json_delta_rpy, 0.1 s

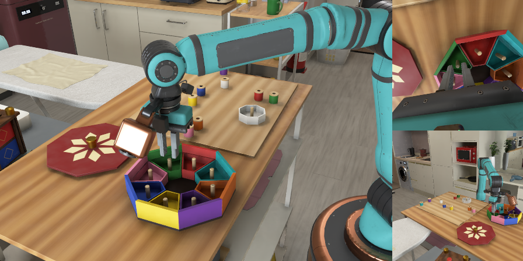R 647 431 63, 0 0 -100, -100 -3 0, 20. Base. Camera 288 1107 579, 34 -79 -52, -93 -38 -2

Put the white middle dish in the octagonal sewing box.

{"arm": {"position": {"x": -8.2, "y": -21.7, "z": 5.0}, "grip": 0.21}}
